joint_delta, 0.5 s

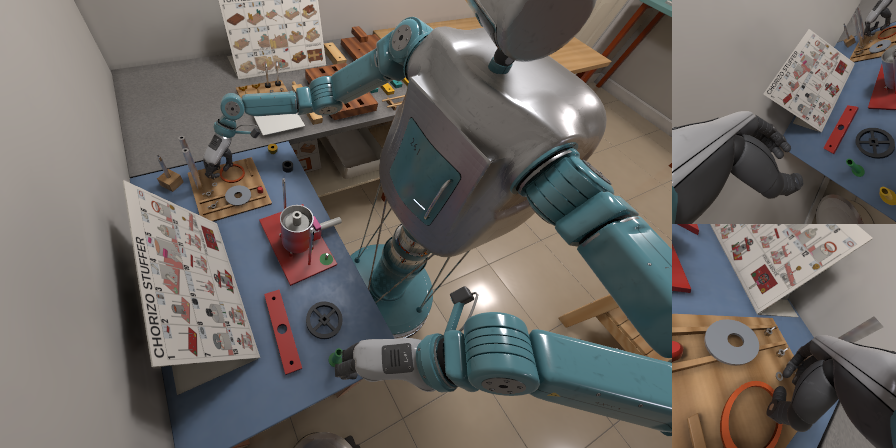R joints 33 32 -5 62 56 -62 -46, 553 -402 36, 1 0 -100, 88 48 0, 8, tips 18 30 106, 18 64 108, 6 44 74. L joints 122 81 -114 120 86 -54 15, 449 330 301, 0 0 -100, -90 43 0, 35, tips 15 -22 124, 21 -72 125, 4 -72 125. Torso joints 350. Base. Camera 583 363 840, -31 -47 -83, -90 42 10

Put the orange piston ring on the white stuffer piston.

R507492497467504512480501t500500500i500500500m500500500 L500500500500500500500499t500500500m500501500 B500500500
